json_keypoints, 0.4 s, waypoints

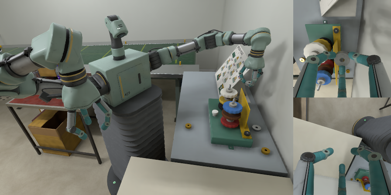R 379 -356 404, 0 0 -100, -34 94 0, 52, tips 0 -34 146, 30 17 146, -29 17 146. L 516 481 229, 1 0 -100, 45 89 0, 36, tips 0 27 145, 22 -13 146, -22 -12 145. Base. Camera 790 -479 736, -65 53 -54, 68 73 -10
{"right": {"points": [379.8, -356.3, 523.9, 391.8, -390.1, 403.9, 367.2, -322.9, 403.9], "thumb": [0.0, -33.8, 146.4], "index": [29.6, 16.8, 146.3], "middle": [-29.0, 16.6, 146.3]}, "left": {"points": [515.7, 481.6, 349.4, 529.0, 506.4, 229.4, 503.6, 456.5, 229.3], "thumb": [0.0, 26.9, 145.3], "index": [22.4, -13.1, 145.5], "middle": [-21.8, -12.5, 144.6]}, "base": [0.0, 0.0, 0.000]}

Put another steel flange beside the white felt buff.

{"right": {"points": [379.7, -356.4, 523.9, 392.0, -390.1, 403.9, 366.9, -323.2, 403.8], "thumb": [0.0, -32.2, 146.6], "index": [29.3, 16.4, 146.3], "middle": [-29.3, 16.6, 146.3]}, "left": {"points": [450.2, 425.8, 384.4, 460.7, 444.2, 264.5, 441.2, 408.2, 264.3], "thumb": [0.0, 21.4, 143.1], "index": [14.8, -8.8, 142.1], "middle": [-15.7, -9.3, 142.4]}, "base": [0.0, 0.0, -0.001]}
